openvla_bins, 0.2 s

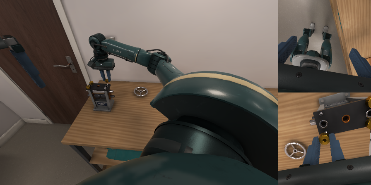R -192 -80 629, -1 75 66, -100 -6 6, 21. L -242 10 181, 0 75 66, 58 -54 61, 110. Base. Head -54 41. Camera 572, 0 -75 -66

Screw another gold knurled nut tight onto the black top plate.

126 128 129 128 128 127 18 128 128 128 128 128 128 255 128 128 128 128 128
